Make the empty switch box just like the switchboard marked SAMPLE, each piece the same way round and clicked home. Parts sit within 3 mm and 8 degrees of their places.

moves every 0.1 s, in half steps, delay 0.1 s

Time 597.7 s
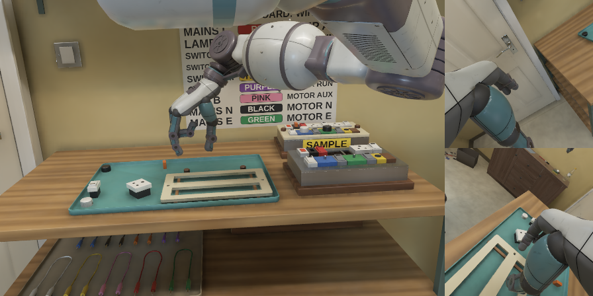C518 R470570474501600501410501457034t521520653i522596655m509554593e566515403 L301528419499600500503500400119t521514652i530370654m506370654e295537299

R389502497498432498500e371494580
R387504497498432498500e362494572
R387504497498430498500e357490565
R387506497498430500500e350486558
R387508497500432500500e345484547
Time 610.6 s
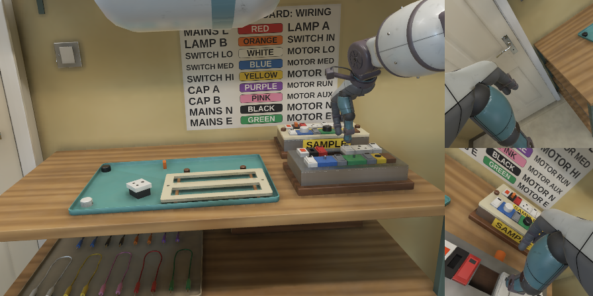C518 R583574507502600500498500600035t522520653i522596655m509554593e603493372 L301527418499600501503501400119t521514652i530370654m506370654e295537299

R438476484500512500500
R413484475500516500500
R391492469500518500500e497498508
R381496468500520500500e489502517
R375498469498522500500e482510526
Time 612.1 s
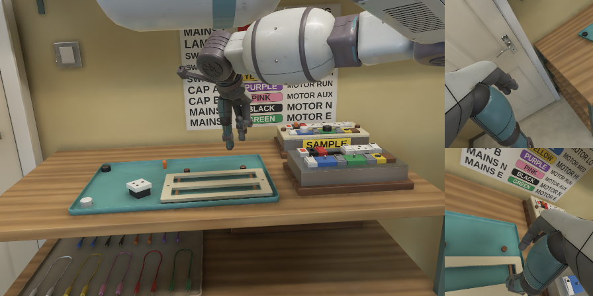C518 R496570485500600500550500586035t522520653i522596655m509554593e579505398 L301528419499600500503500400119t521514652i530370654m506370654e295537299

R376504467498522500500e403534564
R376510467498522500500e395536563
R375510469498522500500e388536558
R376512467498522498500e381538553
R378514467498522498500e378538544
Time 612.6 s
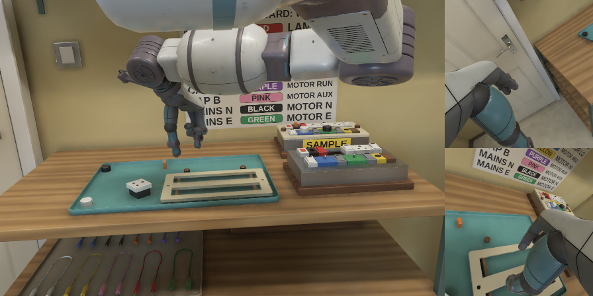C518 R465571477500600500566500575035t522520653i522596655m509554593e553514412 L301527419499600500503500400119t521514652i530370654m506370654e295537300

R387520471498520500500e387532536
R405526475500516500500e406504534
R434536482500510500500e433482530
R461542488500506500500e456478522
R483538495498504500500e478492509
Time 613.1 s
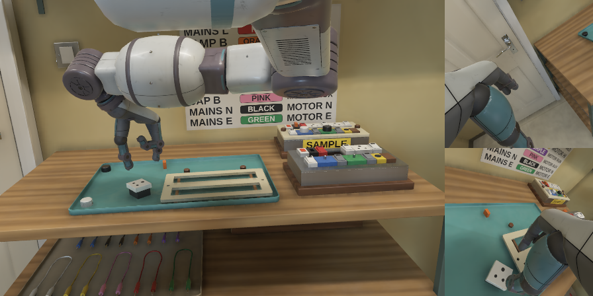C518 R444579471500600500575500566035t522520653i522596655m509554593e532515420 L301528419499600500503500400119t521514652i530370654m506370654e295537299

R494528497
R500514500
hold
R500500500
hold
R500504500
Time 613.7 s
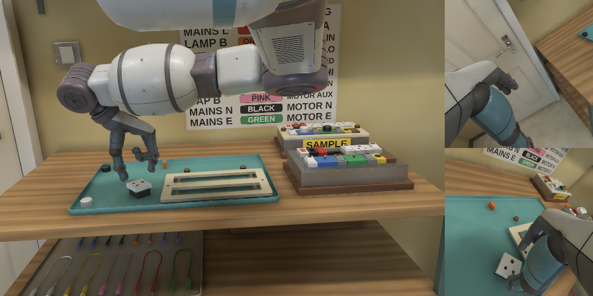C518 R443582471500600499576500565035t522520653i522596655m509554593e531516421 L301528418499600500503500400119t521514652i530370654m506370654e295537299

R500514500502500500500
R498526500
R498536500502498502500
R498536500
R502528500
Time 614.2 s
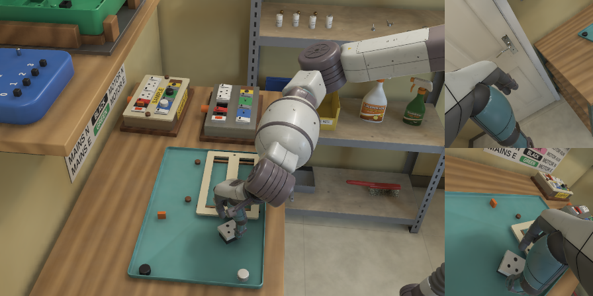C539 R506726449500600500447500585035t522520653i522596655m509554593e570656527 L536664301500600500599500487119t521514652i530370654m506370654e652674276

R500518500
Re498498498
hold
R500500500
hold
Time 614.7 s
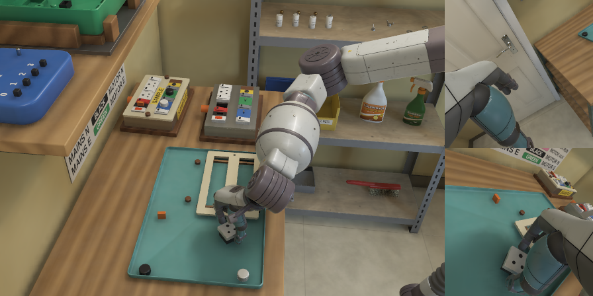C539 R506728448499600499447500585035t522520653i522596655m509554593e570656527 L536664301499600500599500487119t521514652i530370654m506370654e652674276

hold
hold
Rt500504500i500497500
Rt499505500i500493500
Ri500494500
Rt500505500i501495500
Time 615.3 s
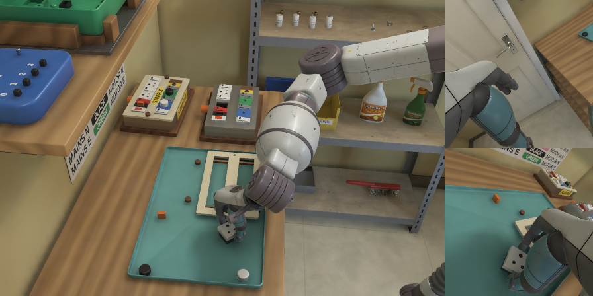C539 R506728449499600499447500585027t521525654i522590655m509554593e570656527 L536664301499600500599500487119t521514652i530370654m506370654e652674276

Rt500504500i500495500
Rt500504500i500496500
Rt500503499m500500499
Rt501509498i501491498m500500497
Rt501515497i502485497m500499496
Rt501516497i502484496m500500496
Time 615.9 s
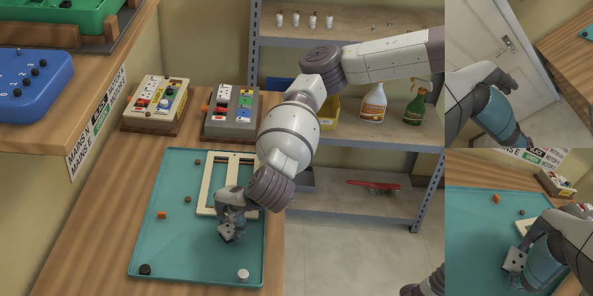C539 R506728449499600499447500585024t521527653i522588655m509554590e570657527 L536664301500600500599500487119t521514652i530370654m506370654e652674276

Rt501517497i502483497m500500496
Rm500500496
Rm500500496
Rm500500496
hold
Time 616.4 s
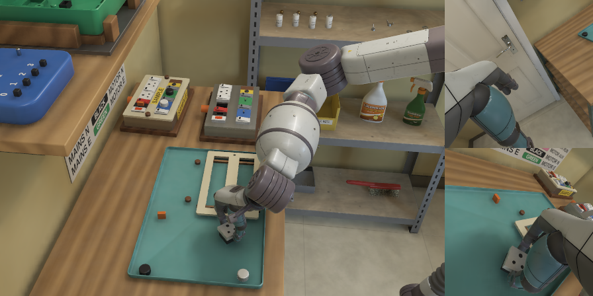C539 R506728449499600499447500585024t521527653i522587655m509554584e570656527 L536664301499600500599500487119t521514652i530370654m506370654e652674276

R500488500t501515497i502485496m500500496
R500466500i502486497
R500440510t502514497m500501497
R498422526500496500500t502517497i502484497e496456534
R498422556500490500500i502484496m500501499e508446560
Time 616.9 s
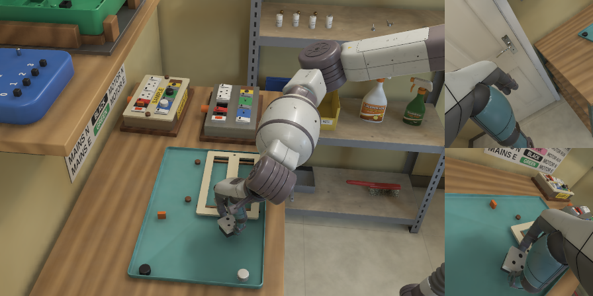C539 R506718451499600499446500584024t521527653i522587655m509555579e570652531 L536664300499600500599500487119t521514652i530370654m506370654e652674276

R496434586500484498500e526444588
R495454612500480498500e547452608
R495468624500476500500e561456614
R495478628500476500500e571460612
R495482626500476500500e577460606
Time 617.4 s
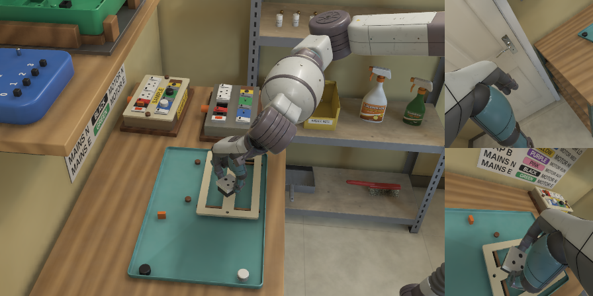C539 R505706478499600500432499573024t521527653i522587655m509555579e582639556 L536664301499600500599501487119t521514652i530370654m506370654e652674276

R495488626500476500500e582464600
R495492626500476500500e586468592
R495492628500476500500e590468586
R495494628498476500500e592470578
R495498628498476500500e592472570
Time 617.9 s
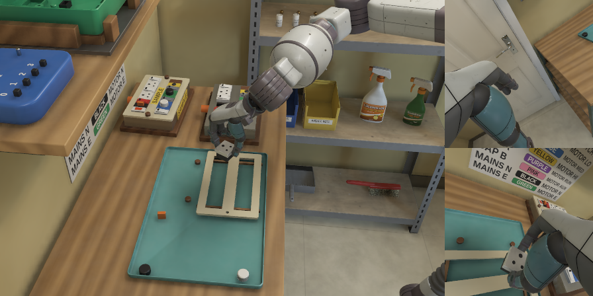C539 R503704513500600500416500555024t521527653i522587655m509555579e604631578 L536664301499600500599501487119t521514652i530370654m506370654e652674276

R495498628498478502500e588474560
R495500628500478502500e584476552
R495502628500476500500e580478544
R495502628500476500500e574480538
R493502630498476502500e568480532
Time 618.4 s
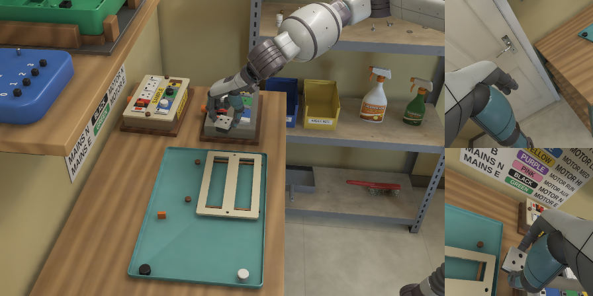C539 R502703542500600501408500538024t521527653i522587655m509555579e624625591 L536664301499600500599501487119t521514652i530370654m506370654e652674276

R495508628498476502500e558484526
R493504628498476502500e550486520
R495508620500478500500e536490514
R495512608500482500500e524494510
R494520588500484502500e514500506
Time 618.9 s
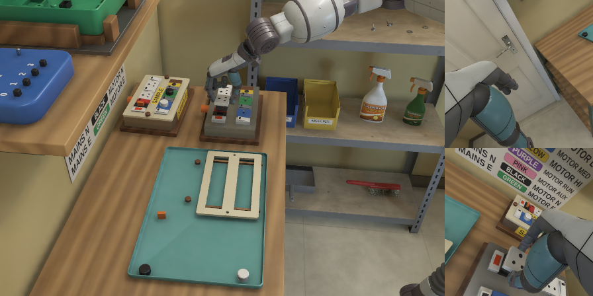C539 R501706573500600500402500519024t521527653i522587655m509555579e635621595 L536664301499600500599501487119t521514652i530370654m506370654e652674276

R496526566500488502500
R498528542
R500528518500498500500
R500522504
R500510500
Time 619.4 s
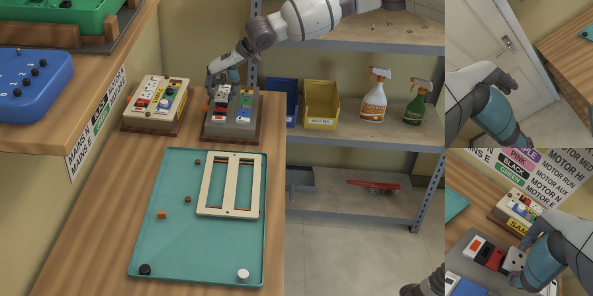C539 R501712583500600500401500513024t521527653i522587655m509555579e635623595 L536664301499600500599500487119t521514652i530370654m506370654e652674276

hold
hold
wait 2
R500502498500498500500
R500504498
R502508498
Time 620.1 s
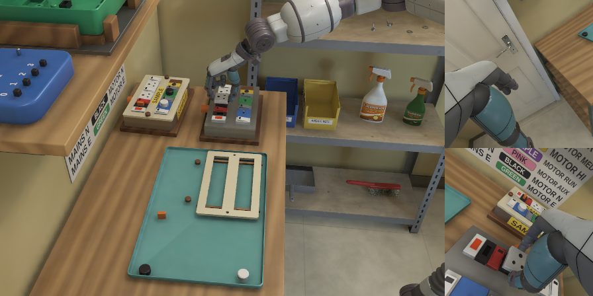C539 R501713583499600500401499512024t521527653i522587655m509555579e635624595 L536664301499600500599500487119t521514652i530370654m506370654e652674276

R502510500
R500512500
R498510500
R500510500
R500510500
